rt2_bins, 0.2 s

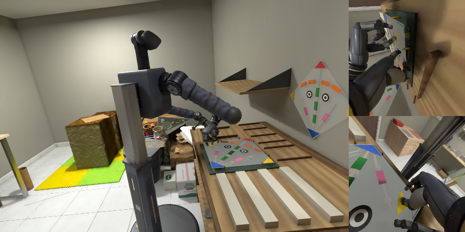R 304 -257 900, -12 -7 -99, -92 38 8, 12, tips 15 28 124, 15 65 126, 7 44 74, -10 40 66, -21 39 59. L 467 -246 898, 54 -62 -58, 80 58 12, 0, tips 33 -78 95, 27 -143 97, 5 -41 64, -10 -37 61, -22 -37 55. Base. Camera -640 -823 1427, 71 65 -27, 65 -76 -11

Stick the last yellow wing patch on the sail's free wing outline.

0 128 128 128 128 128 128 222 128 127 129 128 128 128 128 128 128 128 128 128 128 128 128 127 127 130 127 123 124 255 128 128 128 128 128 128 128 128 128 128 128 128 128 128 128 128 128 128
